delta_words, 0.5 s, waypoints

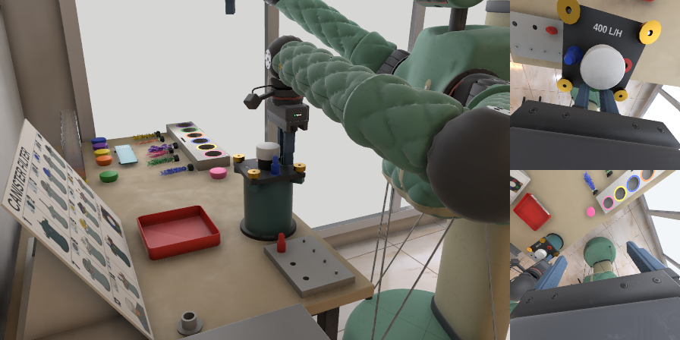R -63 22 1179, 0 100 0, -2 0 100, 110. L 63 318 875, 0 100 0, -32 0 95, 18. Base. Camera 481, 0 37 93, 100 1 0

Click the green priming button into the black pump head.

R near 1 L down 12 tipaway 0 close 18 B500500500
